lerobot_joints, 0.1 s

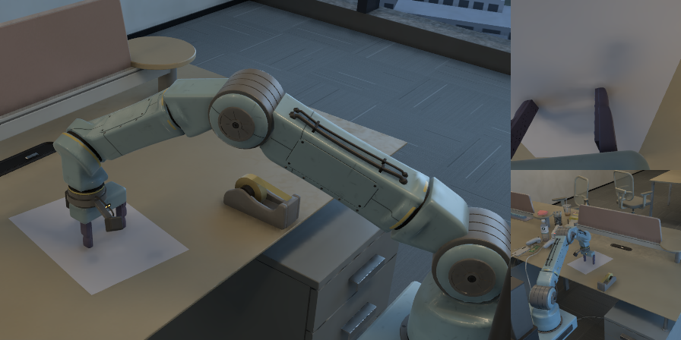R joints -21 59 -6 63 -13 68 -3, 687 211 13, 0 0 -100, 0 100 0, 72. Torso joints 408. Base. Camera -196 947 827, 50 -71 -50, -80 -60 6
{"j1.pos": -21.3, "j2.pos": 59.1, "j3.pos": -5.8, "j4.pos": 63.3, "j5.pos": -12.9, "j6.pos": 68.2, "j7.pos": -3.4, "grip.pos": 100, "t1.pos": 407.7, "forward.pos": 0.0, "left.pos": 0.0, "turn_left.pos": 0.0}

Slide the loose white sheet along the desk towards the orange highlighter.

{"j1.pos": -16.8, "j2.pos": 61.4, "j3.pos": -5.7, "j4.pos": 58.3, "j5.pos": -14.2, "j6.pos": 71.5, "j7.pos": -8.4, "grip.pos": 100, "t1.pos": 407.5, "forward.pos": 0.0, "left.pos": 0.2, "turn_left.pos": 0.0}
